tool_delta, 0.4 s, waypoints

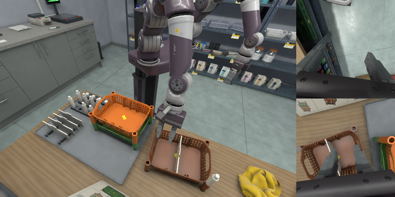R 87 455 277, -12 95 -29, -89 2 45, 38. L 520 428 662, 0 100 0, 74 0 67, 94. Base. Camera 680, 3 68 73, 100 -5 0

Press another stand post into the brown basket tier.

R477655495481500554500 L500500500500500500500 B500500500
